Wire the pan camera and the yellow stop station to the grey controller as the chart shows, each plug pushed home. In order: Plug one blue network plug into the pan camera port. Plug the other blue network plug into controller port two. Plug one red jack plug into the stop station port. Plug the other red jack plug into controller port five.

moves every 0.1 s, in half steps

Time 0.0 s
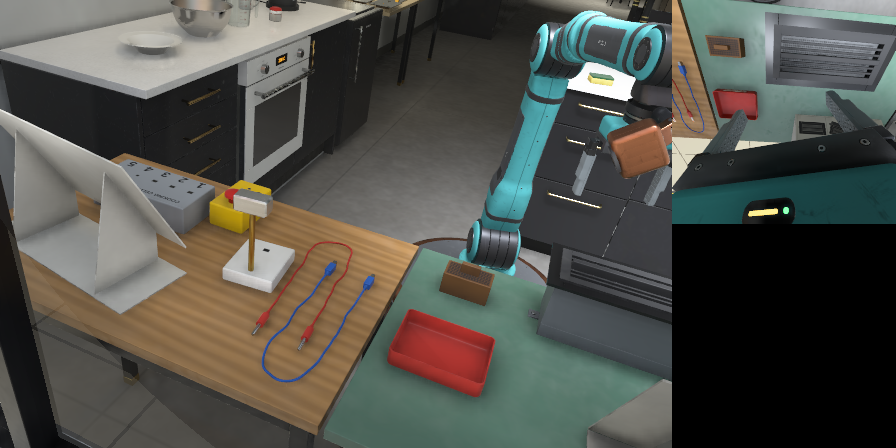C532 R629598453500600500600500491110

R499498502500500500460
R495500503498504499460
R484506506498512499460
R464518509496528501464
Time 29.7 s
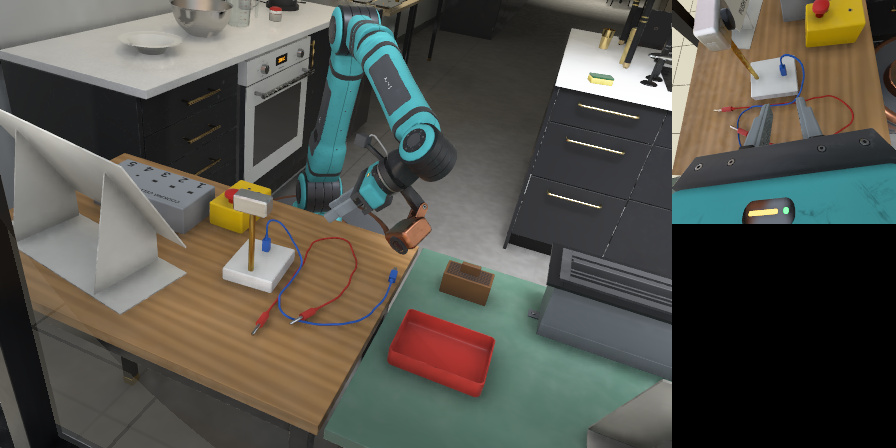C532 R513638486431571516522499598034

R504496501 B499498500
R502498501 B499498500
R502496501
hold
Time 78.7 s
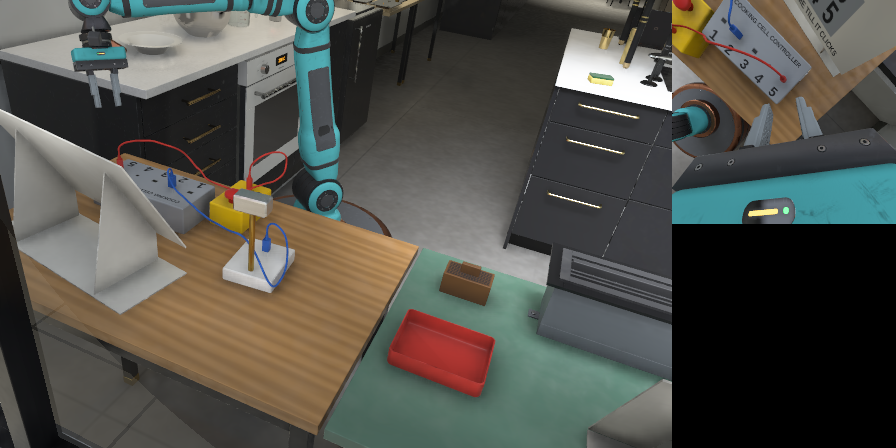C532 R379623560519594471417499444034

hold
hold
hold
R503498503
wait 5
R502496501499500502500
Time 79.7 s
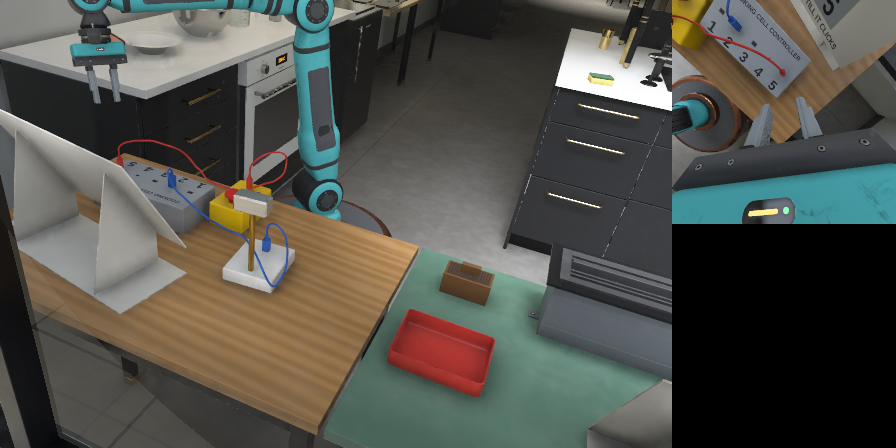C532 R379622561517595474417500444034

hold
hold
hold
R501498502
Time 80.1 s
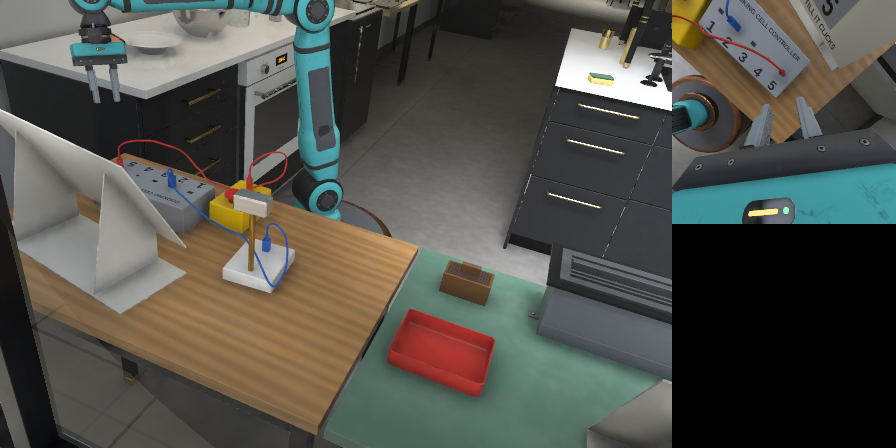C532 R379622561517595474417499444034

hold
hold
hold
hold
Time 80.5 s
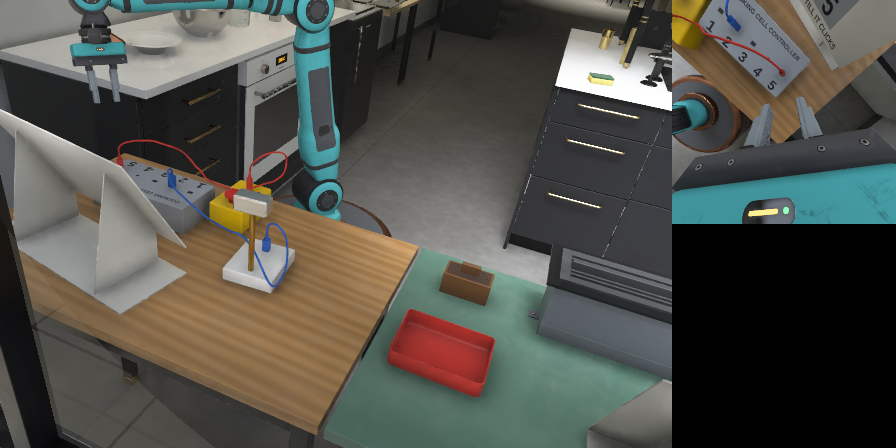C532 R379622561517595474417499444034

done
